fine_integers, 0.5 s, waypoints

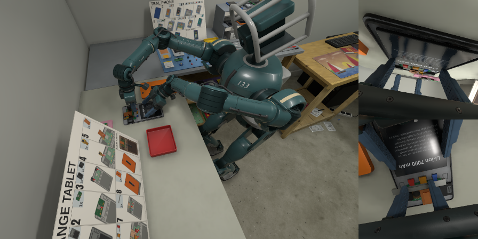R 553 -191 893, 0 0 -100, 16 99 0, 39. L 498 -170 873, 75 -12 -65, 16 99 0, 86. Base. Camera 571 426 1516, -25 -56 -79, -91 42 -1
55278,-19110,89342,2581,31279,-50,3878,49848,-17016,87329,1806,22787,-821,8640,0,0,0

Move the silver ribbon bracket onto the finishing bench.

53217,-28720,89293,2600,31301,-32,0,49714,-17022,86348,1866,23012,-742,8640,-8,18,-1
